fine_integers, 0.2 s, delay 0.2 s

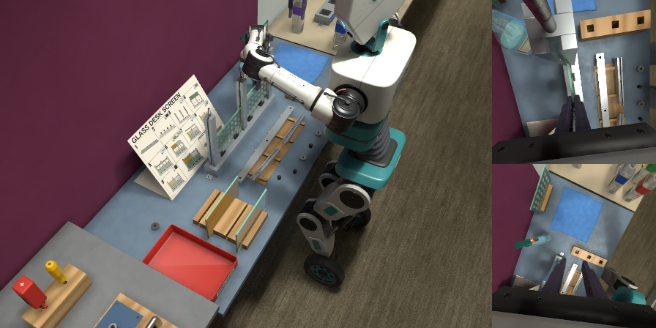R 440 -291 1118, 0 0 -100, -97 -25 0, 39. L 491 -41 902, 0 0 -100, -100 1 0, 6. Base. Camera -171 1227 2108, 31 -56 -77, -87 -48 -1
43989,-29070,111785,-24855,19201,61,3886,49111,-4091,90179,22138,-22281,-13,575,0,0,0

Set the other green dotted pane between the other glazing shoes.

43958,-29068,111783,-24854,19201,61,3886,49087,-4032,88328,22160,-22299,-6,0,-22,0,-2
